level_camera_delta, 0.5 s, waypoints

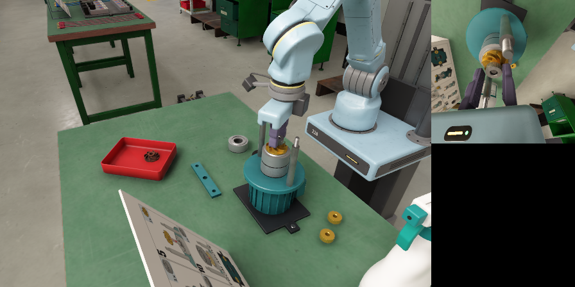R 131 342 513, 0 100 0, 56 -1 83, 31. Camera 1364, -1 58 81, 100 2 0

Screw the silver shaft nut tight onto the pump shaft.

R487500501499393500469
